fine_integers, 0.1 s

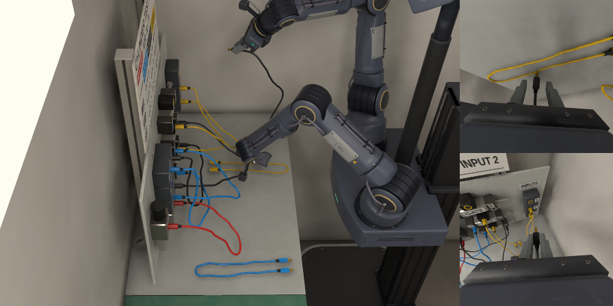R 498 -208 465, 55 -34 -77, -33 -93 17, 13. L 423 -151 41, -19 -61 -77, 87 -46 15, 39. Base. Camera 554 1254 1466, -2 -71 -71, -100 2 0
49781,-20827,46490,26951,-3849,9054,1310,42302,-15149,4149,22520,12772,-6798,3935,0,0,0

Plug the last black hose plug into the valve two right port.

49776,-20867,46484,26955,-3850,9049,0,42100,-15831,3170,22514,12781,-6777,3935,6,4,2
